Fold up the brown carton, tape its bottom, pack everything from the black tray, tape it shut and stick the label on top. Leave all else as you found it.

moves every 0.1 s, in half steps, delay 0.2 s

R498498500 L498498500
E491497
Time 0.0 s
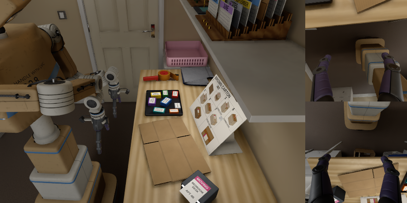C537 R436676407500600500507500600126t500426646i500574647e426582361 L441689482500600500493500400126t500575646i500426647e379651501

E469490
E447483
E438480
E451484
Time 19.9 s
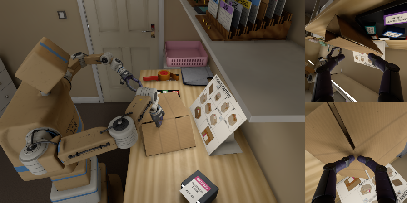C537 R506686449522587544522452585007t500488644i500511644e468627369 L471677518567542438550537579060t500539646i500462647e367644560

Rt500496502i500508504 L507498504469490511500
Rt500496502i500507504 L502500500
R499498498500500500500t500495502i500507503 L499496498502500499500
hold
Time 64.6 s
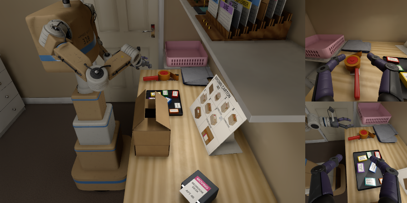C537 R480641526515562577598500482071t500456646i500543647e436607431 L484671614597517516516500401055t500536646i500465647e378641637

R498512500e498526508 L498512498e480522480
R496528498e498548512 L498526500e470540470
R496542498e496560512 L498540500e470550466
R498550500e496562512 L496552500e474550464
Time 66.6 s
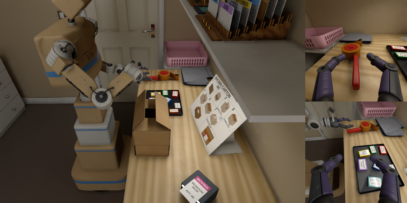C537 R480665526515562577598500482071t500456646i500543647e435638435 L484696614597517516516500401048t500533646i500468647e365668618

L530562506502498486500t500499500i500501500
L536562508502500488500i500496501
L538554508502500490500
L532532506
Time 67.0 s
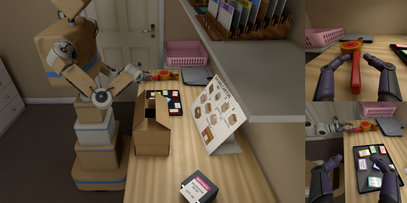C537 R480665526515562577598500482071t500456646i500543647e435638435 L491708615598508517517500401039t500529646i500473646e375671613

L524514504
R496498500 L516502504498500500500
L510500504
hold
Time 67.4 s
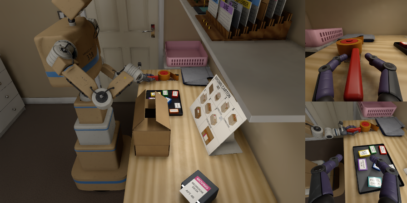C537 R480666526515562577598500482071t500456646i500543647e435638435 L497712616598505517517500402044t500531646i500470646e384672611

L500498500
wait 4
L498498502
L498498504
hold
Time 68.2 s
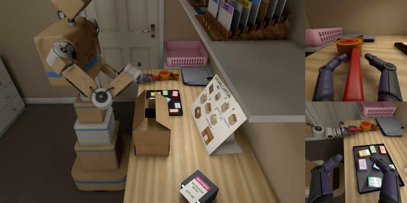C537 R480666526515562577598500482071t500456646i500543647e435638435 L497713617598505517517499402044t500531646i500470646e385672611

hold
Lt500499500i500501500
Lt500495500i500505500
hold
Lt500495500i500505500
Lt500495500i500505500
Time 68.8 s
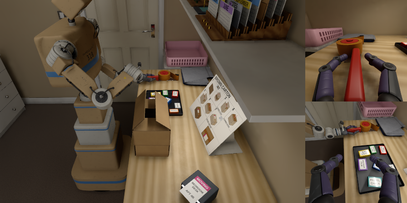C537 R480666526515562577598500482071t500456646i500543647e435638435 L497713617598505517517499402039t500528646i500472646e384672611

Lt500495500i500505500
Lt500495500i500505500
Lt500495500i500505500
Lt500495500i500505500
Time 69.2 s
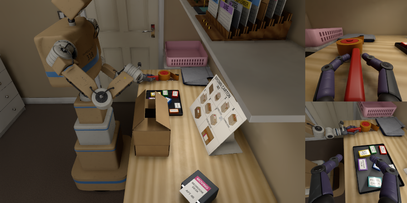C537 R480666526515562577598500482071t500456646i500543647e435638435 L497713617598505517517499402027t500521646i500478646e384672611

Lt500495500i500505500
Lt500499500i500501500
Lt500489495i500517493
Lt500479489i500531484
Lt500473485i500538477
L498496500t500474486i500537478
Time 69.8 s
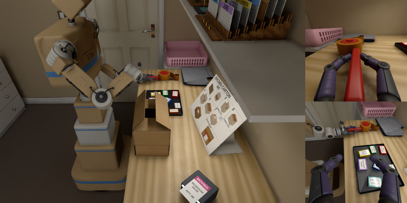C537 R480666526515562577598500482071t500456646i500543647e435638435 L497713617598505517517499402016t500516645i500483646e385672611

Li500537478
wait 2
L498488500508500504500
L500478500516500508500
L502460502528502516500
L504446504540504522500
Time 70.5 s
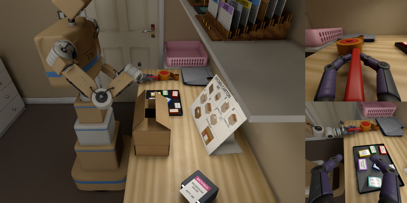C537 R480666526515562577598500482071t500456646i500543647e435638435 L497712617598507517517503402015t500515645i500483646e383672612

L504440504548506524500
L508440504550510522500
L510444506550516520500
L512444508550520520500e515484564
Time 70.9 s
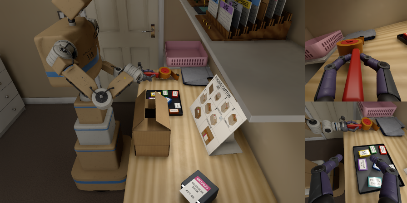C537 R480666526515562577598500482071t500456646i500543647e435638435 L498702617597517517511534406015t500515645i500484646e380671621

L512450510548524518500
L514452510546528518500
L518456510544530514500
L518458508544532512500
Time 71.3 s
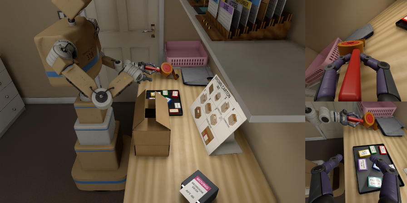C537 R480666526515562577598500482071t500456646i500543647e435638435 L501692619596527510489564424015t500515645i500483646e383666635

L518460508542536510500
L518462508540538508500
L518464508540540508500
L520466504538542506500
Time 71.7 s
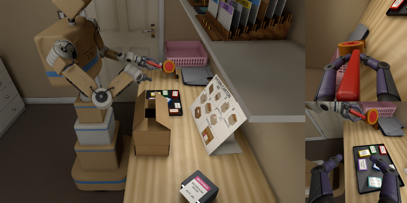C537 R480666526515562577598500482071t500456646i500543647e435638435 L505685620593536496467582453015t500515645i500483646e389658651

L520466502536544506500
L520466502532546506500
L524464502530548506500
L528460500526548506500
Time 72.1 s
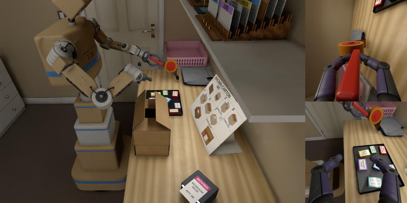C537 R480666526515562577598500482071t500456646i500543647e435638435 L510679621587545480453588490015t500515645i500483646e399645663

L530450496522546506500
L532440488514542506500
L536440464502538504500
L541444440492536502500
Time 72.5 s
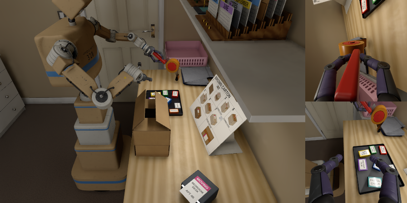C537 R480666526515562577598499482071t500456646i500543647e435638435 L516671620574555462450584523015t500515645i500483646e413634665

L549452416488540500500
L549460404486542498500
L535458396488548496500
L517456398492550496500t500475487i500538477
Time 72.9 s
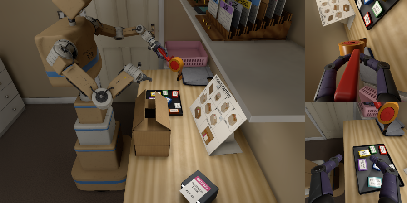C537 R480666526515562577598499482071t500456646i500543647e435638435 L525662607559554440456584532015t500515645i500483646e432628655

L499458420498544496500
L489464438502536496500
L485470446504532496500e553418413
L481468448506534494500e539426414
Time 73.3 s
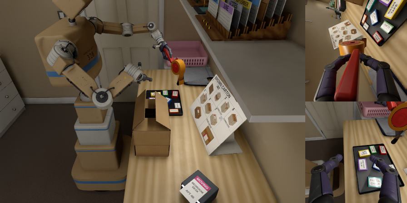C537 R480666526515562577598500482071t500456646i500543647e435638435 L528655587536551421470586542015t500515645i500483646e450612638

L475462448508538492500
L463462448512544492500
L452468450514550494500
L446472457518552494500
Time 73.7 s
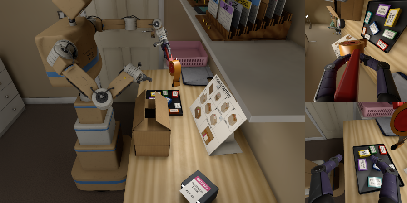C537 R480666526515562577598500482071t500456646i500543647e435638435 L525649576516554418486584553015t500515645i500483646e456598623

L442476467522552494500
L438478481524548494500
L428480497528538494500
L418478507530524496500
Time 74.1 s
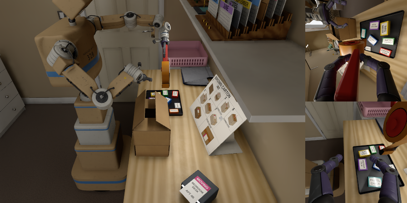C537 R480666526515562577598500482071t500456646i500543647e435638435 L514644568489567426512575566015t500515645i500483646e456589614

L404470511526502500500
L394456507520484500500
L394442499514470498500
L406438489508464496500
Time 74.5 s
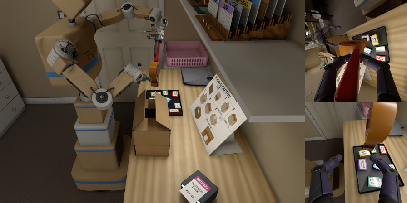C537 R480666526515561578598500482071t500456646i500543647e435638435 L494639569485582444519558579015t500515645i500483646e450576630

L432446485502468496500
L456462486498478500500
L478478492
hold
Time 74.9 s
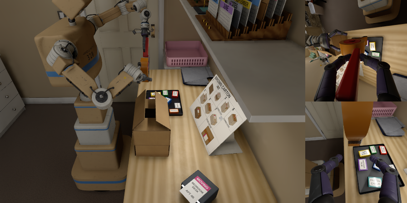C537 R480666526515562577598500482071t500456646i500543647e435638435 L481630567499584446504554584015t500515645i500484646e444576645

L498494502498500500500
hold
R496496500 L496494500496500500500
R496490500e502494504 L496488498e504502498
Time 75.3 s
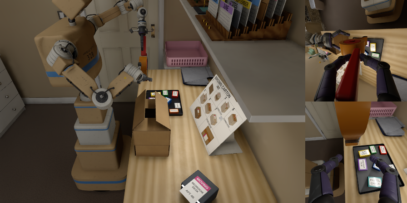C537 R480666526515562577598500482071t500456646i500543647e435638435 L480628566499584446502554584015t500515645i500484646e443576645

R498476500e502482506 L498476500e508496496
R498464500e500468506 L498462500e510486494
R498452500e502458506 L496450500e510476492
R498440500e504452506 L496440500e510466490
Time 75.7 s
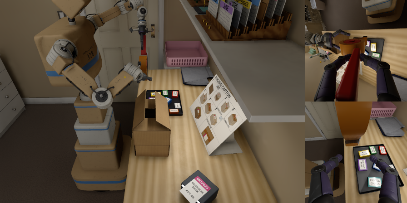C537 R480663526515562577598500482071t500456646i500543647e435635436 L480625566499584445501555584015t500515645i500483646e444575645

R496442500e504452506 L496442500e508464490
R496450500e504454504 L496446500e506464492
R498456500e502458504 L496454500e506468494
R498454500e502456504 L498452500e506466494
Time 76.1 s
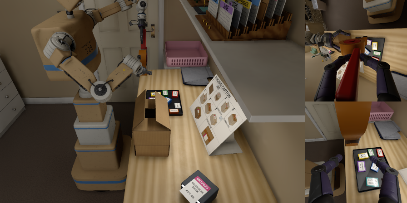C537 R480652526515562577598499482071t500456646i500543647e435625436 L479614566499584445502555584015t500515645i500484646e446568644

R498454500e502456504 L498452500e506464494
R498454500e502456504 L496452500e506464494
R496454500e502458504 L496454500e506466494
R496454500e502458504 L496454500e506466494
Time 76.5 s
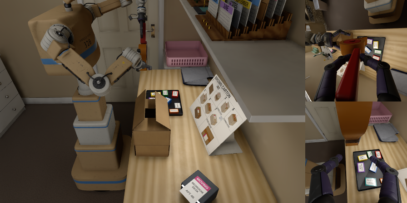C537 R480643526515562577598500482071t500456646i500543647e435616437 L480605566499584445501555584015t500515645i500484646e446560643

R496454498e502458504 L496454498e506464494
R496456498e502458504 L496454500e504464494
R496462500e500462504 L496458500e502464496
R498472500e498466506 L496468500e502470500
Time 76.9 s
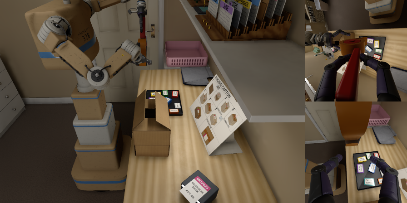C537 R480632526515562577598500482071t500456646i500543647e435608437 L480595566499584445501555584015t500515645i500484646e447553642

R498486500
hold
Lt500475488i500538476
hold
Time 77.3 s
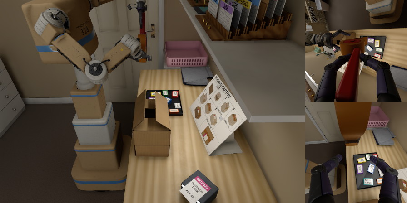C537 R480629526515562577598500482071t500456646i500543647e434604437 L479592566499584445502555584015t500515645i500484646e447549643

hold
hold
B500496500
B502488500
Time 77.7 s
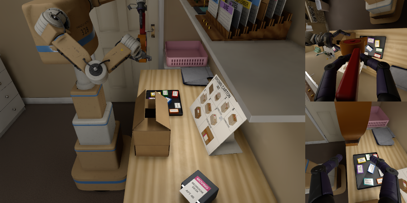C537 R480629526515562577598500482071t500456646i500543647e434604437 L479592566499584445501555584015t500516645i500484646e447549643

R496496496 B503478500
B504468500
B506459500
B507450500
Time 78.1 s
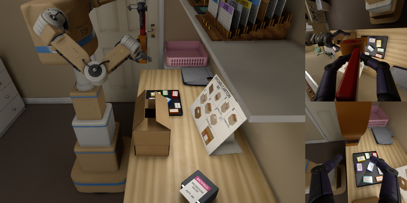C537 R481629518515562577598500482071t500456646i500543647e435604429 L481592558499583445501555583015t500516645i500484646e448549633

B508443500
B508439500
B509434500
B510430500
